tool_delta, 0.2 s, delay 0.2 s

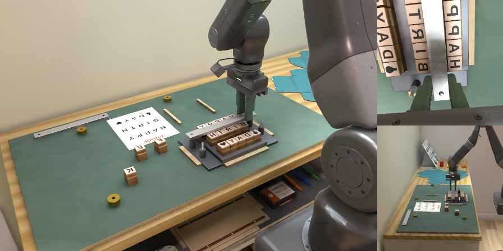R 136 462 805, 0 100 0, -51 0 86, 23. Base. Camera 528, -2 52 85, 100 3 0

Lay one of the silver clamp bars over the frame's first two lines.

R500501511500500500477 B500500500
